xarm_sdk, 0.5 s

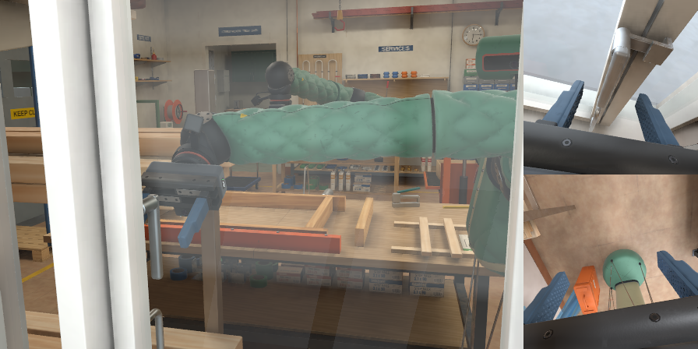R 741 3 1332, 0 0 -100, 0 -100 0, 110. L 664 989 1335, 1 87 -48, 100 1 4, 65. Camera 357 1573 1527, 27 -95 -18, -96 -27 -2
right.set_servo_cartesian([740.6, 2.5, 1332.1, 179.8, 0.2, 0.0])
right.set_gripper_position(850)
left.set_servo_cartesian([663.9, 989.2, 1335.2, 175.6, -60.9, 94.6])
left.set_gripper_position(505)

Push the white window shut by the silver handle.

right.set_servo_cartesian([739.9, 1.1, 1332.8, 179.9, 0.1, 0.0])
left.set_servo_cartesian([662.0, 917.6, 1375.0, 175.6, -60.9, 94.7])
